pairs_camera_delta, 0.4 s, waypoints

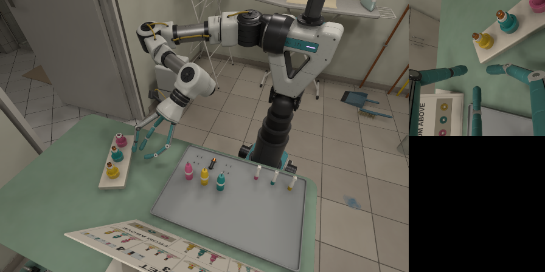R -208 49 736, -61 76 23, 59 24 77, 36, tips 0 -25 199, 21 12 199, -21 12 200. Base. Camera 704, 1 -69 -72

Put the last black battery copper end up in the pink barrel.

position x=+96 y=+10 z=-5 rotation rx=+1.9 ry=+29.5 rz=-6.7 grip=+1 thumb thumb_x=+0 thumb_y=+0 thumb_z=+0 index index_x=+0 index_y=+0 index_z=+0 middle middle_x=+0 middle_y=+0 middle_z=+0 | base forward=+0 left=+0 turn_left=+0.0
